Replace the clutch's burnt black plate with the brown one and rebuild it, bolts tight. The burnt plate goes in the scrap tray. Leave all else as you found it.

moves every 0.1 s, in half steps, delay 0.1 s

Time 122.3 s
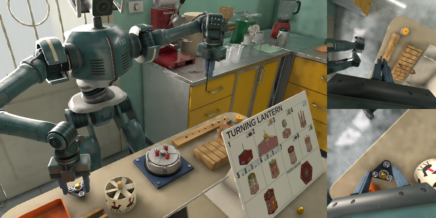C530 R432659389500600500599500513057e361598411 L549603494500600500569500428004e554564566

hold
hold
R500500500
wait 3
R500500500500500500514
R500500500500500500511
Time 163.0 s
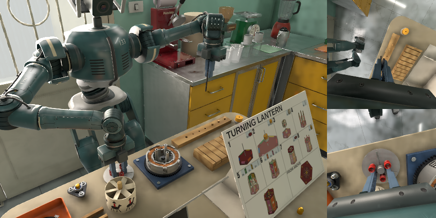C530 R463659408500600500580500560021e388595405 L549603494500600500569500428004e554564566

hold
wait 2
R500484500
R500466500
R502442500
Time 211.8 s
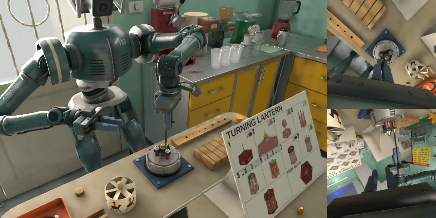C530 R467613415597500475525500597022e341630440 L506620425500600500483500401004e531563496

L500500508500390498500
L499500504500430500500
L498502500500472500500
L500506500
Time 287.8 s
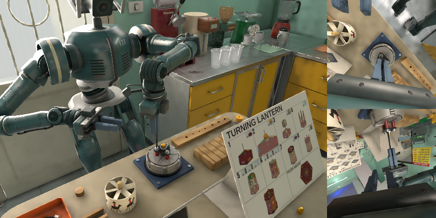C530 R467613415597500475525500597022e341630440 L494622421500600500537500593004e525570488

hold
L500498500
L500496500
L500494500
L500494500
L500494500
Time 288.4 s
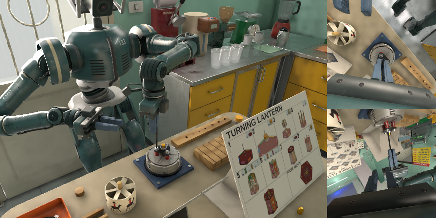C530 R467613415597500475525500597022e341630440 L494621421500600500537500593004e525570488

L500494500
hold
hold
hold
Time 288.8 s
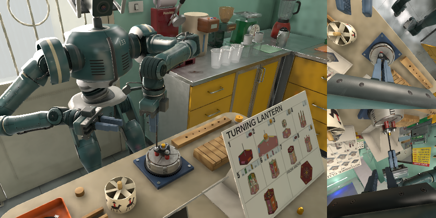C530 R467613415597500475525500597022e341630440 L494620421500600500537500593004e525570488

L500494500500462500500
L500486500500424498500
L500482500500406498500
L500482500500402500500
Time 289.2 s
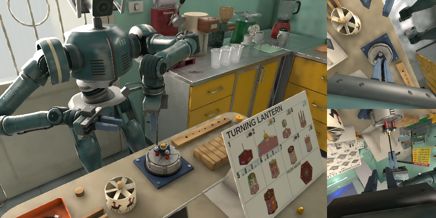C530 R467613415597500475525500597022e341630440 L494618421500600500493500600004e524567489

L500484500500400500500
L500484500500400500500
L500482500500400500500
L500482500500400500500
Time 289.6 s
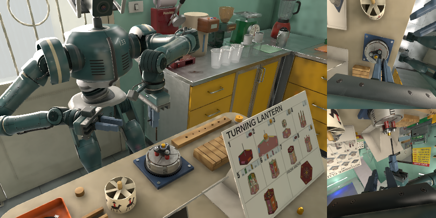C530 R467613415597500475525500597022e341630440 L494614421500600500428500570004e524564489

L498482499500400498500
L495484495500400498500
L490484494500400500500
L488486493500400500500
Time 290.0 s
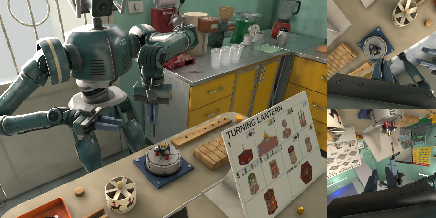C530 R467613415597500474526500597022e341630440 L493611420500600500400500504004e521561489

L485486491500400498500
L485486489500400498500e473478492
L485484489500400500500
L485486489500400500500
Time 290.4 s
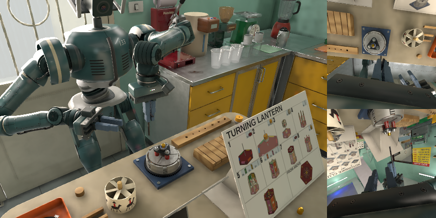C530 R467613415597500474526500597022e341630440 L490608418500600500424500435004e516557487

L485486489500400500500
L483486490500400498500
L483486490500400498500
L483486490500400500500
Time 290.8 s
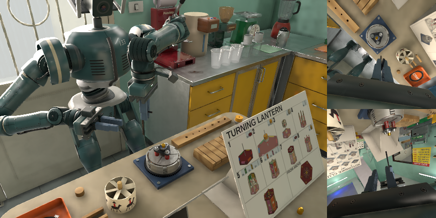C530 R467613415597500474526500597022e341630440 L487605416500600500487500401004e511554486

L483484490500400500500
R504500499 L485486489500400498500
R521500493 L485488491500404498500
R544500487 L488488493500416500500
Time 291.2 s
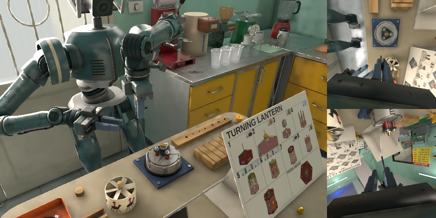C530 R468613415597500474526500597022e343631439 L483602414501600500556500417004e505552484

R556500486 L492492494500450500500
R556500486 L497498497500482500500
R547500488
R535500491500500500478
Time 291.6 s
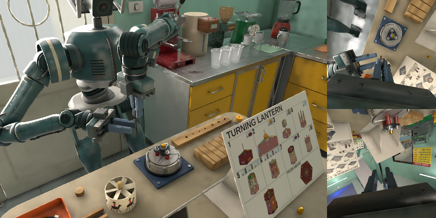C530 R480613412597500475525500597022e356636434 L482601413500600500573500432004e503552484

R519500495
hold
hold
hold
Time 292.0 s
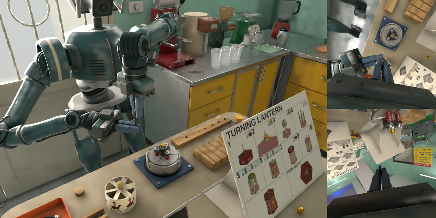C530 R482613411597500474526500597004e358637433 L482601413500600500573500431004e503552484

hold
hold
hold
L502500500500500500519
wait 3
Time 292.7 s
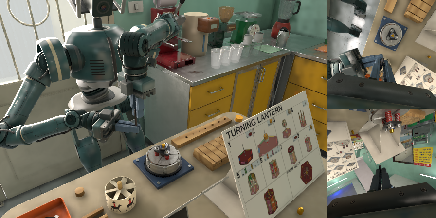C530 R482613411597500474526500597004e358637433 L482601413500600500573500431019e503552484

L498500500
hold
hold
hold
L500486500
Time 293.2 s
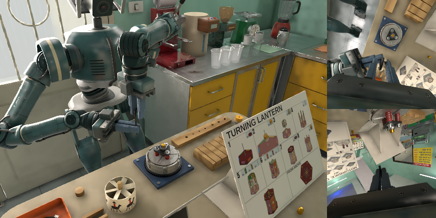C530 R482613411597500474526500597004e358637433 L482601413500600500573500431023e503552484

L500462500
L510442506
L527436518
L550446535
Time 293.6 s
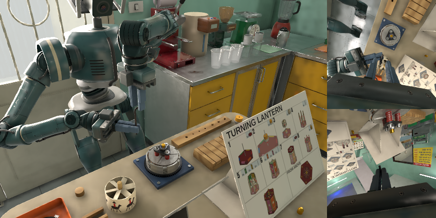C530 R482613411597500474526500597004e358637433 L485590414500600500573500431023e502548486

L568466549
R493506489508502508500 L578480557500498500500
R476516471522506521500 L581486558e571472562
R462526456535508532500 L573486552
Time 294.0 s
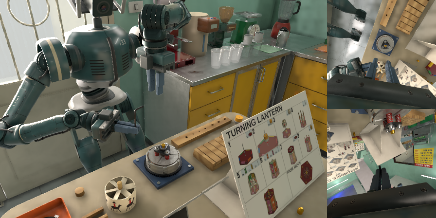C530 R480615408596509473528495596004e356633431 L500585426500600500573500432023e517541497

R453532446541510539500 L556488542
R450536440544510543500 L538494528
R446534441546510544500 L517498512
R445532444546510544500
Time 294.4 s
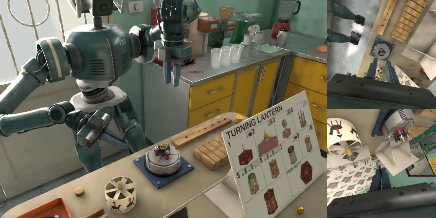C530 R470622396586545475539476589004e351616422 L509583432500600500573500432023e524540504

R446532448546510544500
R446532448546510542500
R444532450546510542500
R444530450546510544500
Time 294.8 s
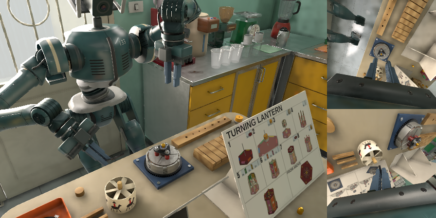C530 R458629385565575489555463574004e355610417 L508583432500600500573500432023e524540504

R444528450544510545500
R445530452544510543500
R445534454541510541500
R456542464534508535500
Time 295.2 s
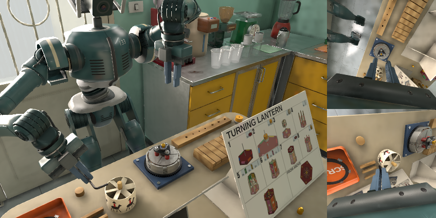C530 R446635375539591514572461557004e367607411 L508583432500600500573500432023e524540504

R474552478520506522500
R489560490509504510500
R495564497
R498562499
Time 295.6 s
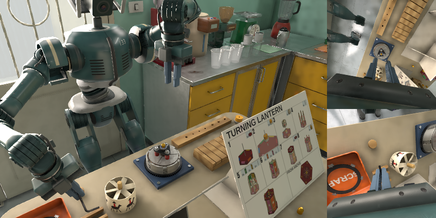C530 R442647372530593522578463551004e372609410 L508583432500600500573500432023e524540504

R500556498
R502540500
hold
R500504500
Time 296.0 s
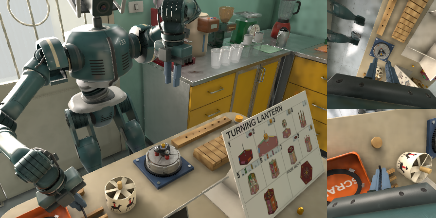C530 R442656372530593522578463551004e372612412 L508583432500600500573500432023e524540504

hold
R500500500
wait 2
R500512500
R500524500
R500524500
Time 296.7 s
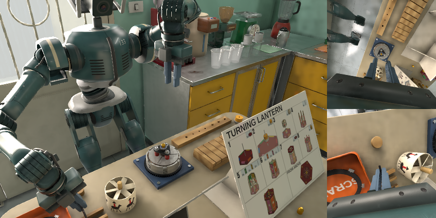C530 R442657372530593522578463551004e372613412 L508583432500600500573500432023e524540504

R500516500
hold
hold
hold
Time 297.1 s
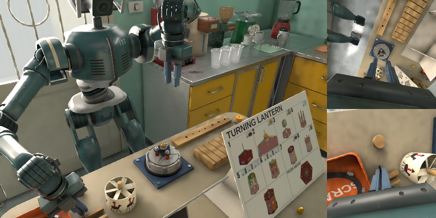C530 R442660372530593522578463551004e372613412 L508583432500600500573500432023e524540504

R500500500500500500520
hold
hold
hold
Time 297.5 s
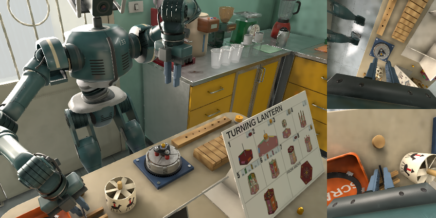C530 R443660372531593522577463551022e372613412 L508583432500600500573500432023e524540504

hold
hold
R495492497
R495468497
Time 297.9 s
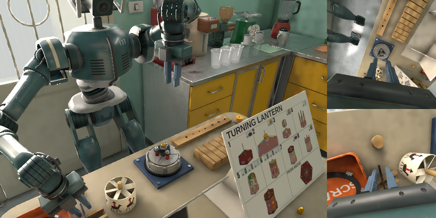C530 R442659372530593522578463551024e372613412 L508583432500600500573500432023e524540504

R500436500
R500414502
R500404500e507472488
R498404500
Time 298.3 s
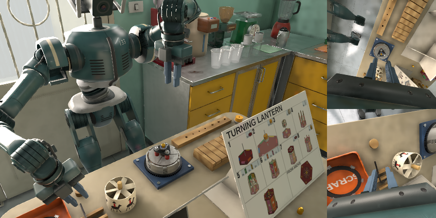C530 R442643372530593521578463551024e372608410 L508583432500600500573500432023e524540504

R500414502500498500500
R500430500
R500456500
R500482500
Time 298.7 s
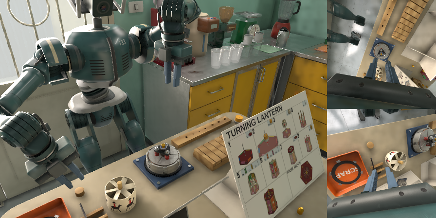C530 R442628372530593521577463552024e374602408 L508583432500600500573500432023e523540504

hold
hold
hold
hold
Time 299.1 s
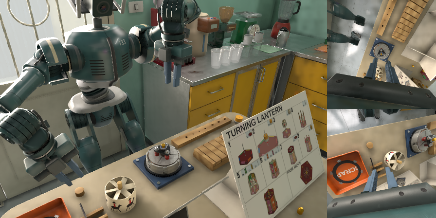C530 R442628372530593522577463552024e374602408 L508583432500600500573500432023e523540504

hold
hold
hold
hold
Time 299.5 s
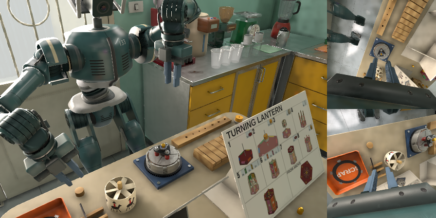C530 R442628372530593522577463552024e374602408 L508583432500600500573500432023e523540504

done
